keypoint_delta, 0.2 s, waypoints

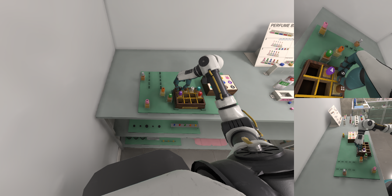R 203 559 486, -2 100 -2, -95 -1 31, 11, tips 15 34 124, 24 60 126, 6 61 125, -10 43 56, -22 42 51. Base. Camera 642, 0 81 59, 100 0 0

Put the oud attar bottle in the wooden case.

R500500500489499503510499497t501509497i499494498m500497499r500500500l500500500 B500500500
